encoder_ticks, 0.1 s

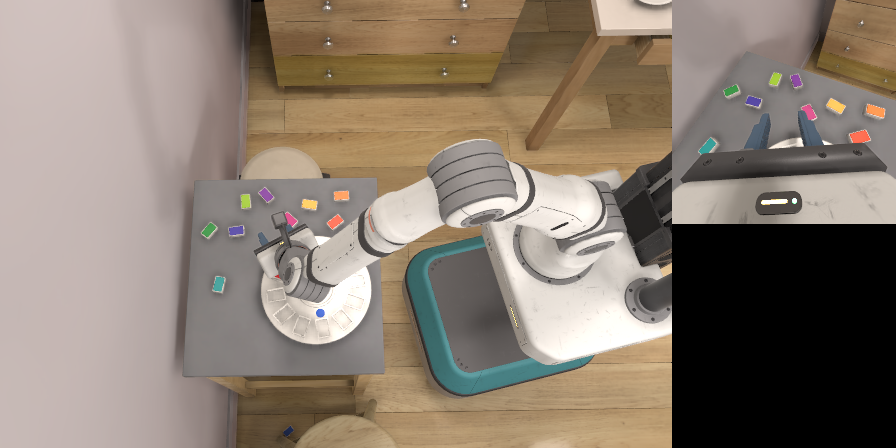R joints 1 37 111 107 -45 133, 600 -156 870, 19 -67 -72, -96 -28 0, 40. Torso joints 455. Base. Camera 570 260 2072, -7 -32 -95, -97 24 0
2056,2465,3315,3271,1542,3566,40,455,0,0,2048

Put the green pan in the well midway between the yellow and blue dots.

2091,2500,3243,3222,1597,3497,40,455,0,0,2048
